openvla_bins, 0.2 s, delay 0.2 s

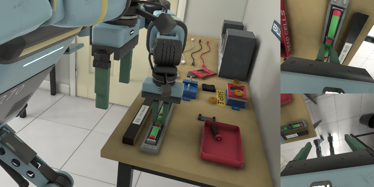R -47 -10 507, -9 90 43, -26 39 -88, 110. L 57 78 816, -7 91 42, -96 -17 20, 16. Base. Camera 446, 9 -90 -42

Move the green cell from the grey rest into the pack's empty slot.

128 128 128 128 128 128 255 128 126 127 128 128 128 62 128 128 128
